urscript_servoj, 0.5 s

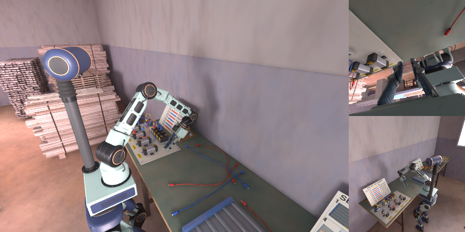R joints -28 44 -27 93 26 88 2, 392 122 140, -61 13 -78, -20 -98 -1, 28. Torso joints 368. Base. Camera -15 -695 818, 45 78 -43, 86 -50 -2
servoj([-0.4877, 0.7610, -0.4651, 1.6146, 0.4584, 1.5364, 0.0380])
rq_move(204)
set_torso([0.368])
set_base([0.000, 0.000, 0.0000])

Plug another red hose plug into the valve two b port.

servoj([-0.2380, 0.8849, -0.5202, 1.6095, 0.4424, 1.5662, -0.1294])
set_torso([0.369])
set_base([0.000, 0.000, 0.0001])
